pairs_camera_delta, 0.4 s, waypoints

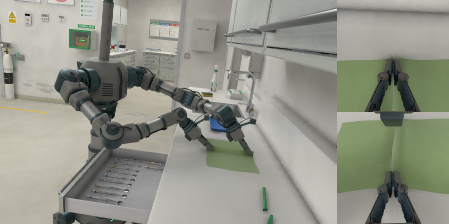R 199 168 1301, 71 69 15, -5 27 -96, 2. L 379 189 1284, 56 82 14, -14 25 -96, 2. Base. Camera 609, 9 -96 -27

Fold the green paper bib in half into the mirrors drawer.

R: position x=+0 y=+0 z=-1 rotation rx=+0.0 ry=-0.1 rz=+0.0 grip=+1 | L: position x=-1 y=-1 z=+0 rotation rx=+0.0 ry=-0.2 rz=+0.0 grip=+2 | base forward=+0 left=+0 turn_left=+0.0
